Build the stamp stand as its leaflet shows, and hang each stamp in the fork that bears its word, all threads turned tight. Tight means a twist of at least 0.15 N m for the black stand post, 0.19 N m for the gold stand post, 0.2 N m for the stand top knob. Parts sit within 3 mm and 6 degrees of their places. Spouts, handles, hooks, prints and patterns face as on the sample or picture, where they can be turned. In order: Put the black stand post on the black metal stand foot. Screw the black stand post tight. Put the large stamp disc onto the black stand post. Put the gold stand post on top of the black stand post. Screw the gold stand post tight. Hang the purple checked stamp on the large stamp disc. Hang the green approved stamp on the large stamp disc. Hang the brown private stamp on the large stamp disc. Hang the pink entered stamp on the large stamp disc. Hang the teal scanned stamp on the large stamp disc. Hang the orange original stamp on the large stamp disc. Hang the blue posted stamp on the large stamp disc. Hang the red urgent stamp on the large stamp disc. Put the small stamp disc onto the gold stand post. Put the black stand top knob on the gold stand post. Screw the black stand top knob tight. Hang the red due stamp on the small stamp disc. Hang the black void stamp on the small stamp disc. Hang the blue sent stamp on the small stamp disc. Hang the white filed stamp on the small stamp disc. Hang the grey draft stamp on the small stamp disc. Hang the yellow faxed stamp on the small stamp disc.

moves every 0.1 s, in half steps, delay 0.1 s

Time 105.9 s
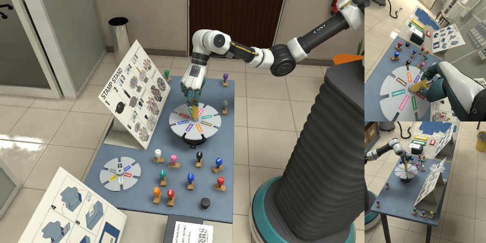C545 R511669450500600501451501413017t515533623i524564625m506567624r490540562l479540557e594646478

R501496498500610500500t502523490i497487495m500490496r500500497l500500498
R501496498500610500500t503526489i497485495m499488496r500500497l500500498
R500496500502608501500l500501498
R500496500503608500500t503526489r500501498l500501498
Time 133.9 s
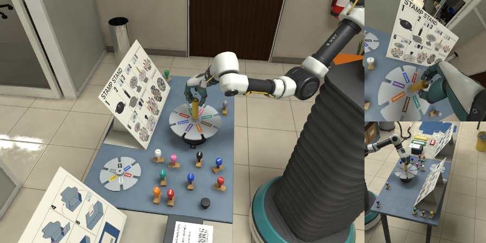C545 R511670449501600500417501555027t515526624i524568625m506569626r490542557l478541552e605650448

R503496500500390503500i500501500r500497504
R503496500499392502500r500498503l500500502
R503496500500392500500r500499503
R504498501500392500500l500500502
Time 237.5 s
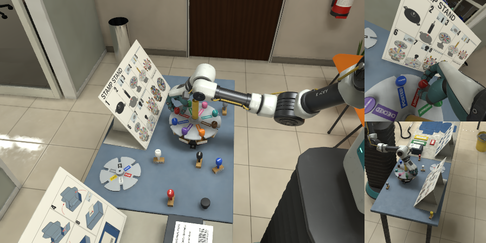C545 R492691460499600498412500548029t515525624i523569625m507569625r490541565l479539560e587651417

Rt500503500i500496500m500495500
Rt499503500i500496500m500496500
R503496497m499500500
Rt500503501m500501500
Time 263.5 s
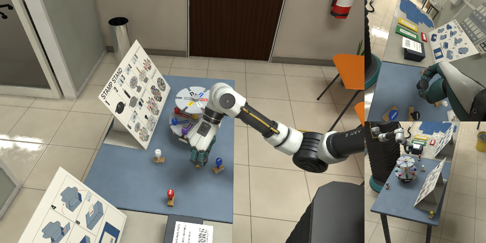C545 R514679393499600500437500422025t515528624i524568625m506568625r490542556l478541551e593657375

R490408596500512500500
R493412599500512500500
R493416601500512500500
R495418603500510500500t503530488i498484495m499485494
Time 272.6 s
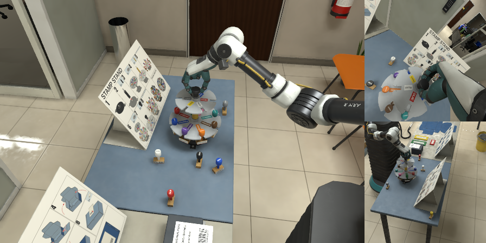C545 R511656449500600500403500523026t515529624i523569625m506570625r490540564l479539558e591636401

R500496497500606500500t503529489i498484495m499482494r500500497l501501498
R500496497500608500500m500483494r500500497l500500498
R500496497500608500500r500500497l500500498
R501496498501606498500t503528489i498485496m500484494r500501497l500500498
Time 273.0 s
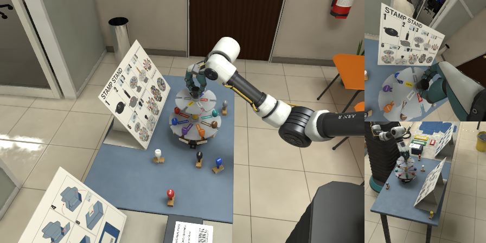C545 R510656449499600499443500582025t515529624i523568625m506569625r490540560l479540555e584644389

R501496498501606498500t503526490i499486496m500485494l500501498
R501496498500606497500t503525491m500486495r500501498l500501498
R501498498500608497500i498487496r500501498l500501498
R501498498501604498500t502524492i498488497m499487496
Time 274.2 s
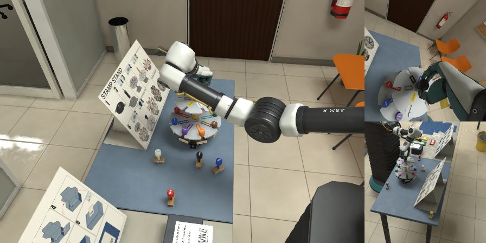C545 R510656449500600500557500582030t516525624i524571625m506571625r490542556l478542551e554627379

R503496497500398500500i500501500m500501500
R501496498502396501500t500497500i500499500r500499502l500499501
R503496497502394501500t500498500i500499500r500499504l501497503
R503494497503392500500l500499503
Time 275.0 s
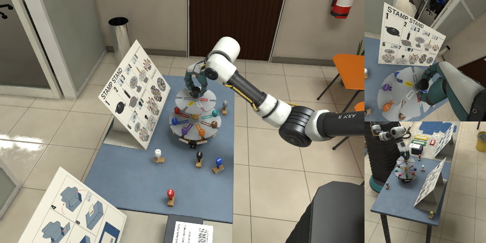C545 R510656449501600500427500568036t515521624i524572625m506573625r491540564l479539558e584644389

R501494498499394502500r500500502
R501494498499396502500
R501496498499396502500
R502496501499400502500
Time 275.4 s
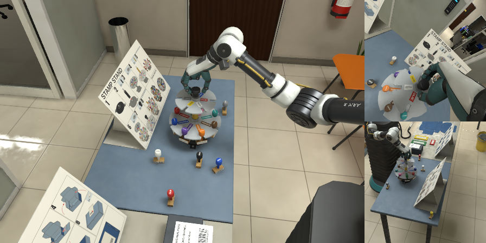C545 R511656449501600501400501502036t515521624i524572625m507573625r491540566l479539559e591636401

R500496500500408500500
R501494498500418500500
R501494496500430500500
R503494497500450500500
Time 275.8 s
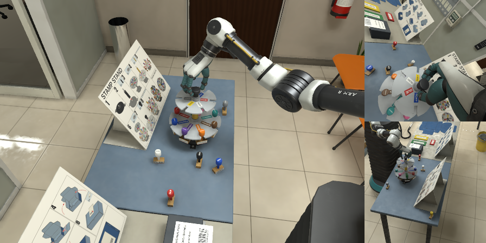C545 R510656450500600500417500445036t515521624i524572625m507573625r491540566l479539559e578623404

R502496494500474500500
hold
R504496495
hold
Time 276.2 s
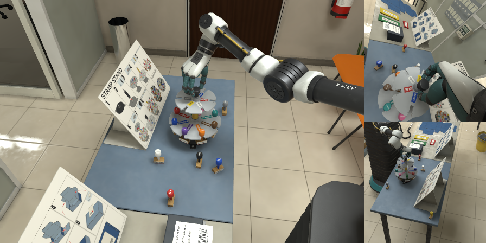C545 R510656450500600500427500431036t515521624i524572625m507573625r491540566l479539559e571613404

Rt500504500i500496500m500495500
R501496496500518500500
R501496496500540500500t500504500i500496500m500495500
R505498497501562498500t500504500i500496500m500502500
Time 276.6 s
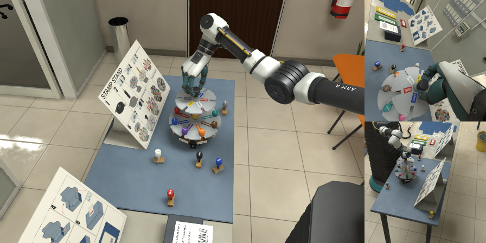C545 R510656450500600500422500437030t515524624i524569625m507569625r491540566l479539559e572615404

R507496495500576500500i499499500m500498500
R504496495502588501500t502514496i498493498m499491497r499501498l500501498
R501496496502598501500t503525492i498487496m499484494r500500497l500500497
R501496496500604500500t503528489i498484495m499482492r500500497l501500497
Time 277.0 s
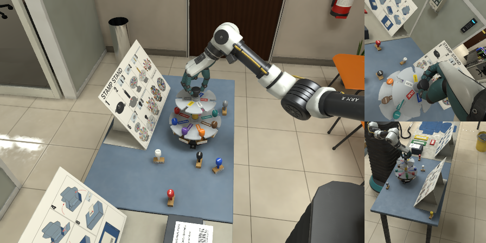C545 R511656449501600500401501485026t515528624i524569625m506569626r490540565l479539558e587630403

R501496496499606502500t503528489i498483495m499481493r500500497l501500498
R501496496499608502500r500500497l501501498
R501496496500606500500r500500497l500500498
R500496497501606498500t502527490m500483493r500500497l500500498
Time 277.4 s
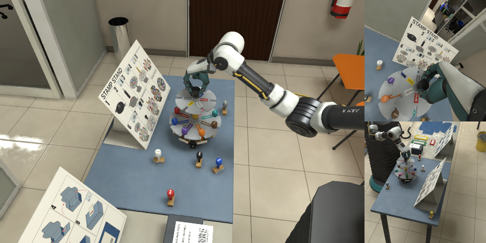C545 R510656449500600499416500555025t515528624i524568625m505568626r490540561l479540555e590641396

R500496497501608498500t502525492i498485496m500484494l500500498
R501498498501608498500t501522492i498487496m500486494r500501497l500501498
R501498498501606498500t501519494i498489497m500488496
R501498498498606499500t501516495i498491497m500490496l500501499
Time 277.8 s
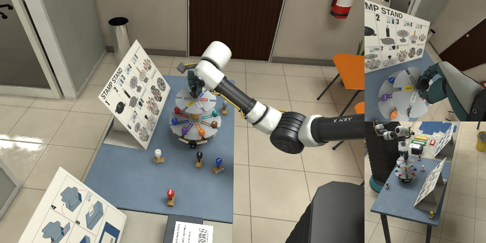C545 R510656449499600500474500597025t515527624i524567625m506568625r491541558l479540552e576644383

R503498497498608499500t501516496i499491498r499501499l500501499
R503498497501604498500t501518495i499490498m500489496
R503498497501600498500t501523493i498488497m500487495r499502499l500501499
R503496497501588498500t502525492i498488496m500486495
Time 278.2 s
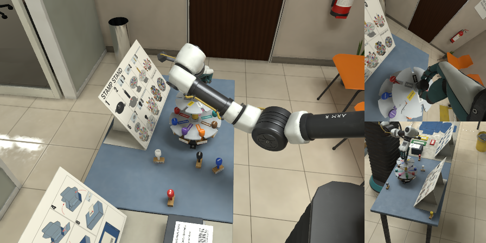C545 R510656449500600500544500590025t515527624i524567625m506568625r490542556l478541551e560635379

R503496497500572500500t502523492m500487495
R503496497500532500500t501511497i499495499m500494498
R503496497500488500500t500499500i500501500m499500500r500499500
R504496495500448500500t500498500i500503500m500502500
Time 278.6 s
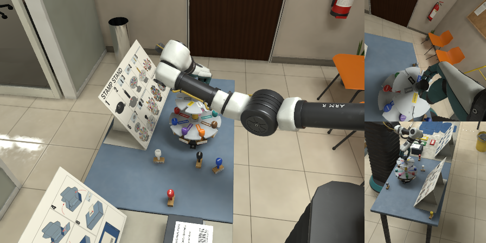C545 R510656449500600500574500567026t515526624i524567625m506568625r490543556l478542551e551621380

R504498495500420500500t499496500i500504500m500504500
R503498497502404501500i500503500m500504500
R503496497502396501500i500502500r500500501l500499501
R503496497502394501500r500500503l500498504
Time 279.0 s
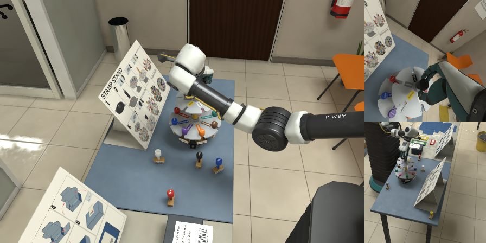C545 R510656449500600500528500596034t515522624i524572625m506572625r490542556l478542551e560635378

R503496497500394500500t500499500i500501500r500499503l500499503
R503496497500394500500r500499506l501499505
R501494498500394500500m501500500
R501494498502394501500l500500503
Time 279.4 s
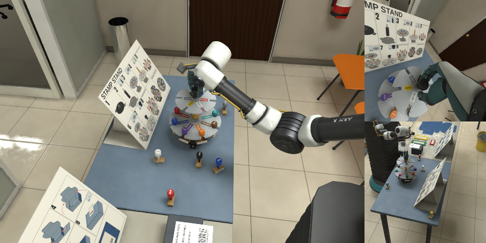C545 R510656449500600500457501590036t515521624i524573625m506573625r490541562l478540556e576644383

R501496498502394501500r500500502l500500502
R503496497499394502500r500500502
R503496497497394500500r500500502
R501494498499394502500r500500502l501500501
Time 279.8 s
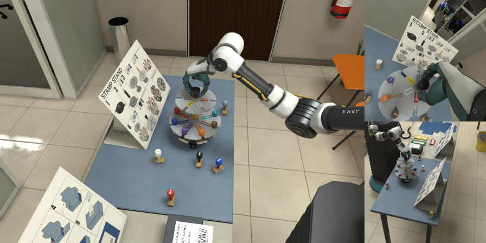C545 R511656449501600500408501539036t515521624i524573625m507573625r490541565l478540558e590642395

R500494500499396502500
R502494501499398502500l501499501
R500494500500406500500
R501496498500418500500
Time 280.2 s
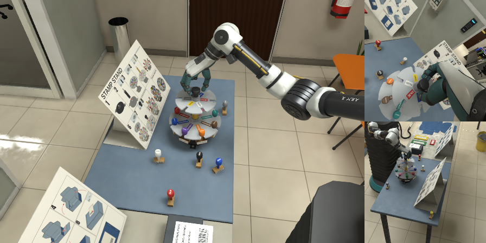C545 R511656450500600500405500470036t515521624i524573625m507573625r490540566l479539560e587630403

R500496497500430500500
R503494497500448500500
R502494494500470500500
hold
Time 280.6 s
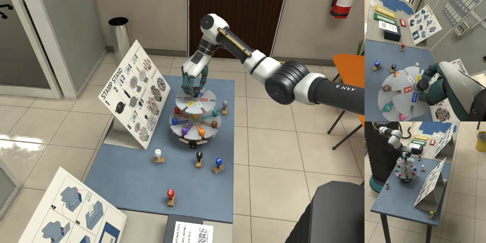C545 R510656450500600500426500433036t515521624i524573625m507573625r490540566l479539560e572615404

hold
hold
hold
R501496496502520501500t500503500i500497500m500496500
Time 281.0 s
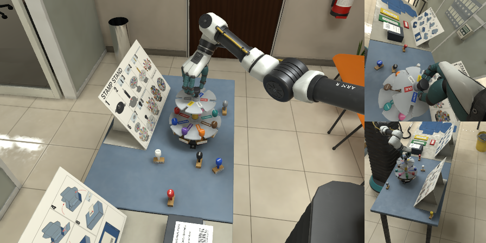C545 R510656450500600500428500431036t515521624i524573625m507573625r490540566l479539560e570613404

R501496496502542501500t500504500i500495500m500495500
R505498494500564500500i500495500m500495500
R505496494500574500500t500503501i500495500m500499500
R504496495500586500500t500503501i499500500
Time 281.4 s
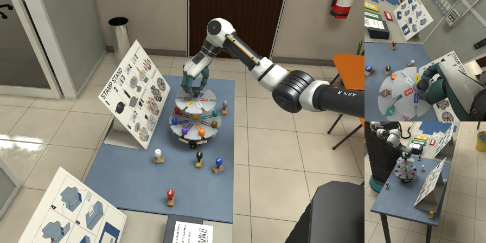C545 R510656449500600500410500456029t515525624i524569626m507569626r490540566l479539560e579623404

R503496497500598500500t501505499i499497499m499494498
R501498498500606500500t502517495i498491498m499487496r500500497l500500498
R501498496500606500500t503526490i498484495m499483493
R501496496500606500500r500500497l501500497
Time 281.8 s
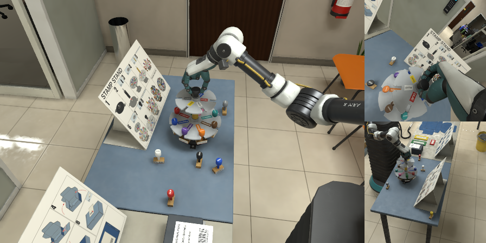C545 R510656449501600500402501521026t515528624i524568625m506569626r490540565l479539559e591636401

R501496496500608500500t502525491i498484496m499483494r500500497
R501496498500608500500r500500497l501501497
R503496497500608500500r500500497
R503498497501606498500t501522493i498487496m500486495r500500497l500500498
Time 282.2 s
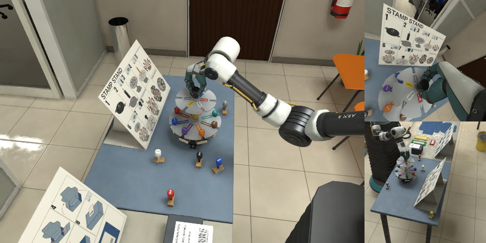C545 R510656449499600499441500581025t515527624i524567626m505568626r490540561l479540555e584644389

R503498497501606498500t501517495i498490497m500489496r500501497l500500498
R503498497500608497500t500513497i498492498m500491497l500500498
R503498497500608497500t500510497i499493498m500492497r500501498l500501498
R503498497500606497500t499509498i499494499m500493498
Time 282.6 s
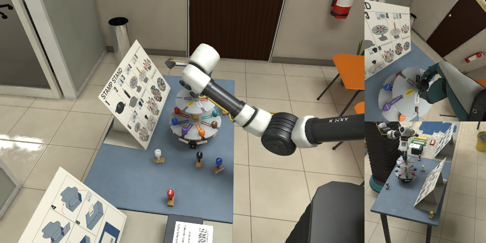C545 R510656449499600500510500599026t515526624i524567626m506568626r490541558l479540553e568642380

R503498497500602497500r500501498l500501499
R503498497498590499500t500514496i498493498m500491497l500501499
R504498495498570499500t501516496
R504498495498532499500t500507499i500497499m500496499
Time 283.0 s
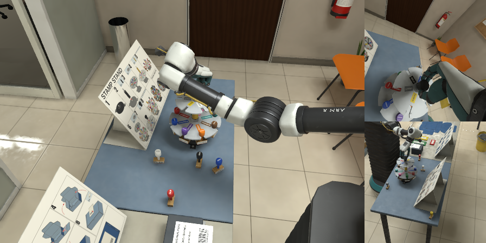C545 R510656449500600500568500573026t514526624i524566626m506568626r490542556l478541551e554627379

R504496495500490500500t500499500i501500500m500501500r500500501l500499501
R504498495500450500500t500497500i500502500m500502500
R504498495500422500500t500495500i500504500m500504500
R503498497500406500500t500495500i499506500m500505500r500499502l501500502
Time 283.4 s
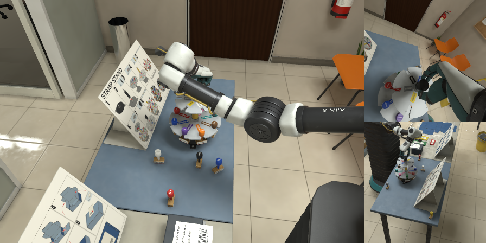C545 R510656449500600500560500580031t515523624i524569626m506569626r490542557l478540552e554626379

R503496497500398500500t500498500i499505500l501498503
R503496497500396500500i499502500m500501499r500499506l501499505
R503496497500394500500
R503496497500394500500i500499500r500500503l500500502
